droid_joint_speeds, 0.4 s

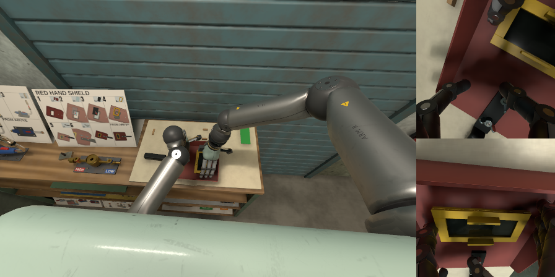R joints 82 6 -126 84 -38 5 -21, 457 46 34, -9 27 -96, -98 -18 4, 126, tips 0 -75 145, 23 73 147, 0 74 147, -23 75 147. L joints 2 4 -25 103 46 -90 2, 495 144 52, 25 -3 -97, -90 -38 -22, 37, tips 0 27 144, 23 -102 129, 0 -28 147, -23 -102 129. Torso joints 908. Base. Head 4 57. Camera 123 3 770, 54 4 -84, 8 -100 0

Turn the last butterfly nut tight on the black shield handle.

[0.00, 0.00, 0.00, 0.01, 0.00, 0.00, 0.00, 0.09, 0.000, -0.003, 0.000, 0.000, 0.003, -0.001, 0.000, 0.000, 0.000, 0.000, 0.000, 0.000, -0.10, 0.07, -0.04, 0.13, 0.03, -0.01, 0.02, 0.66, 0.000, 0.006, 0.001, 0.000, 0.000, 0.000, 0.000, 0.000, 0.000, 0.000, 0.000, 0.000, 0.000, 0.000, 0.000, 0.000, 0.00, 0.00]
